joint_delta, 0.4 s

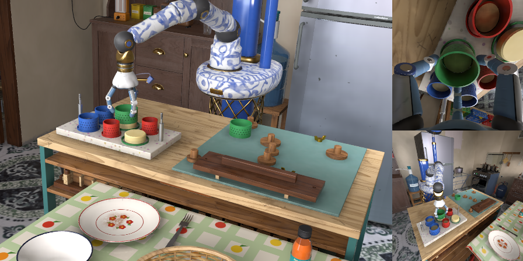R joints -3 63 -35 62 34 66 -32, 641 -145 94, -2 1 -100, 100 2 -2, 77, tips 0 -47 147, 40 24 146, -39 23 146. Torso joints 566. Base. Camera 2033 784 698, -84 -39 -38, -44 90 6

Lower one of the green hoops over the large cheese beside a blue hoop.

R505525511498505476499485t500519496i477485493m523486493 B500500500
